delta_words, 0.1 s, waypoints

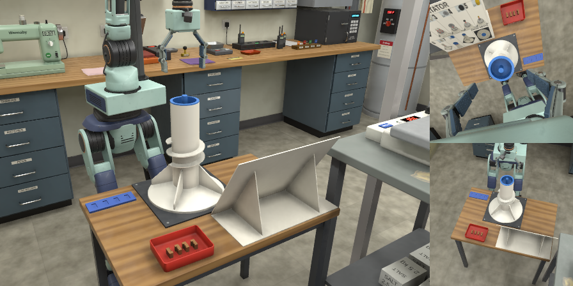R -99 265 1216, 0 100 -1, -86 0 -52, 125. Base. Camera 737, 1 40 92, 100 -1 0

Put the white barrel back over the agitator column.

done
